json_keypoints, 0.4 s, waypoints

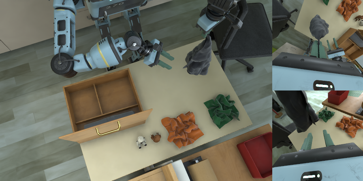R 493 84 1013, 50 69 -53, 81 -59 0, 37. L 499 204 1199, 0 1 -100, 34 -94 -1, 2. Base. Camera 902 -242 2017, -31 13 -94, 35 94 1
{"right": {"points": [432.4, 1.9, 1076.5, 469.5, 101.1, 1013.1, 515.7, 67.4, 1013.3]}, "left": {"points": [498.5, 202.9, 1318.9, 502.6, 194.0, 1198.8, 495.1, 214.7, 1199.1]}, "base": [0.0, 0.0, 0.000]}

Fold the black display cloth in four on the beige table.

{"right": {"points": [476.6, 1.5, 1085.0, 484.0, 106.6, 1020.7, 537.9, 87.3, 1020.9]}, "left": {"points": [498.8, 203.1, 1318.6, 502.4, 195.2, 1198.5, 495.6, 214.0, 1198.7]}, "base": [0.1, 0.0, 0.000]}
